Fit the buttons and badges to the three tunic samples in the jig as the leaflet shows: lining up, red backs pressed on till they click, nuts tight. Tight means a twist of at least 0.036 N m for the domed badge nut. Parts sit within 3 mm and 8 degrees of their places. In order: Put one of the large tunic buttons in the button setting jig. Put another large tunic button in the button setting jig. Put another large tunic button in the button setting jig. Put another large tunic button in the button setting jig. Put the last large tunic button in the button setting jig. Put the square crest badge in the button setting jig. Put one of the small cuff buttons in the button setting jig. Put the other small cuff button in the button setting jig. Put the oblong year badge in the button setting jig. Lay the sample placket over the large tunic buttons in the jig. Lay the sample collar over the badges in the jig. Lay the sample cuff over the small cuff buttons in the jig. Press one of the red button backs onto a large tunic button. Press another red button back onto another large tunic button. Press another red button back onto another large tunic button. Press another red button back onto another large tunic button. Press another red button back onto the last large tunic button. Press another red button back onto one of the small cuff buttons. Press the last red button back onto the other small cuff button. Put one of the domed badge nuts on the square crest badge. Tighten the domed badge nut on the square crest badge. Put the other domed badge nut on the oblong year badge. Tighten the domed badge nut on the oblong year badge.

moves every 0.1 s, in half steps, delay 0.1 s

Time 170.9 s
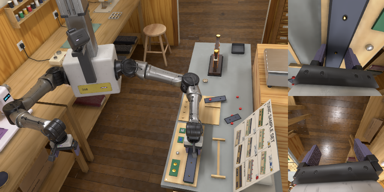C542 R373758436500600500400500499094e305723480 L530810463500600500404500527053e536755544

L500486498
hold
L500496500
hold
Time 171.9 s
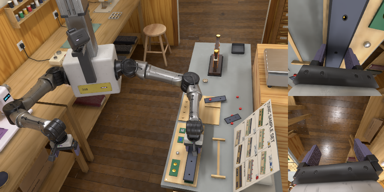C542 R373758436500600500400500499094e305723480 L531807463500600500404500527053e536754544

L500508500
L500512500
L500514500
L500514500
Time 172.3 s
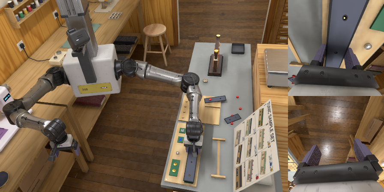C542 R373758436500600500400500499094e305723480 L530809463500600500403500526053e536754544

L500514500
L500512500
L500514502
hold
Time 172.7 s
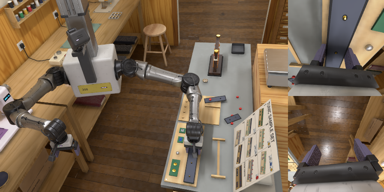C542 R373758436500600500400500499094e305723480 L531810463500600500403500526053e536755544

hold
hold
L499508504
L499504506
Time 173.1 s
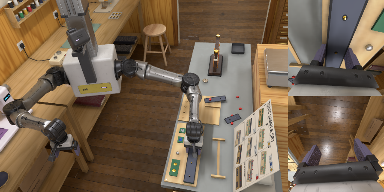C542 R373758436500600500400500499094e305723480 L531810463500600500403500526053e536755544

L499502506
hold
L500506502
L500510500
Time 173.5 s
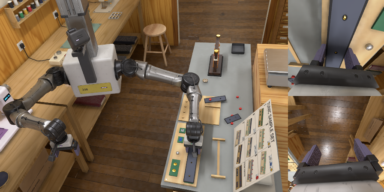C542 R373758436500600500400500499094e305723480 L531810463500600500403500526053e536755544

L500512500
L500514502
hold
hold
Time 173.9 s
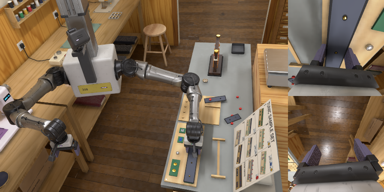C542 R373758436500600500400500499094e305723480 L531810463500600500403500526053e536755544

hold
L499508504
L497504503
L495502503
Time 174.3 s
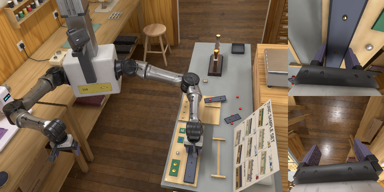C542 R373758436500600500400500499094e305723480 L531810463500600500403500526053e536755544

L496502499
hold
L499502496
L501502496
